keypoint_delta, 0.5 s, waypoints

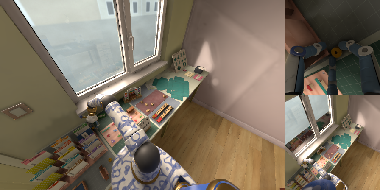R -465 829 418, -18 90 -39, 37 43 82, 32, tips 0 -24 147, 21 11 146, -21 12 146. Base. Head -46 44. Camera 1608, 0 69 72, 100 0 0

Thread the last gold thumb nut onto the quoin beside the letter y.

R500502500509509517492490481t500504498i494497498m506497498 B500500500
